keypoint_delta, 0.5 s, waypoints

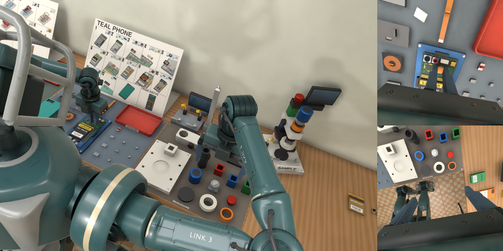R 169 622 474, 0 100 0, 92 0 -40, 110. L -258 864 828, -1 100 0, 92 1 -40, 13. Base. Camera 1675, 10 71 70, 99 -14 0

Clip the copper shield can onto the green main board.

R501500502499500499499500499 L500501501513500492486500504 B500499500
